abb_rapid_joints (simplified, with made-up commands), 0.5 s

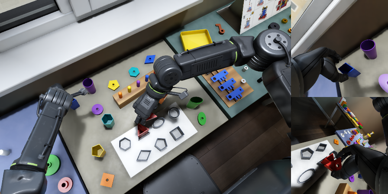R joints 90 24 -96 98 113 -55 -42, 431 49 915, 0 -1 -100, -31 95 -1, 36, tips 13 12 105, 21 61 106, 4 60 105, -8 36 47, -18 35 43. L joints 100 40 -120 77 70 -43 59, 668 267 871, 0 0 -100, -99 -12 0, 44, tips 13 -11 105, 20 -68 105, 5 -68 105, -8 -34 55, -18 -33 50. Torso joints 663. Base. Camera 300 172 1535, 29 -24 -93, -54 -84 5
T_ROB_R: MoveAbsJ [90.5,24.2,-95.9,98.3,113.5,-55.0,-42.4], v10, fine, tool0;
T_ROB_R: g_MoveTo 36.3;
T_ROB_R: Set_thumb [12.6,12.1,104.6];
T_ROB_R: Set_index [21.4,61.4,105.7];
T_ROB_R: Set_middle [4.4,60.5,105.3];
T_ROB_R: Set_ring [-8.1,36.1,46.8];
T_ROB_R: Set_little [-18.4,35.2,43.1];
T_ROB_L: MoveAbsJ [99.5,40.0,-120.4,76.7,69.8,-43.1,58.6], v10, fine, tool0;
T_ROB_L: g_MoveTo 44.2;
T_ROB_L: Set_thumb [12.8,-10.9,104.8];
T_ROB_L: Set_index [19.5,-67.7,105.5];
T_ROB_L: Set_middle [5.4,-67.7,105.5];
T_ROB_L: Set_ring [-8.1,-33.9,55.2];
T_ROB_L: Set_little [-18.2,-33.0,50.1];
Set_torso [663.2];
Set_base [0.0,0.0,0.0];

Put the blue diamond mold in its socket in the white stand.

T_ROB_R: MoveAbsJ [87.3,17.0,-96.4,95.6,114.7,-56.9,-50.7], v150, fine, tool0;
T_ROB_R: g_MoveTo 21.2;
T_ROB_R: Set_thumb [13.7,29.2,101.6];
T_ROB_R: Set_index [19.3,51.4,103.7];
T_ROB_R: Set_middle [5.0,53.3,103.2];
T_ROB_R: Set_ring [-8.2,36.2,46.5];
T_ROB_R: Set_little [-18.1,35.3,42.6];
T_ROB_L: MoveAbsJ [99.5,40.0,-120.4,76.7,69.7,-43.0,58.7], v10, fine, tool0;
T_ROB_L: g_MoveTo 44.6;
T_ROB_L: Set_thumb [12.9,-10.6,104.9];
T_ROB_L: Set_index [19.5,-67.9,105.5];
T_ROB_L: Set_middle [5.4,-67.8,105.5];
T_ROB_L: Set_little [-18.0,-33.0,50.2];
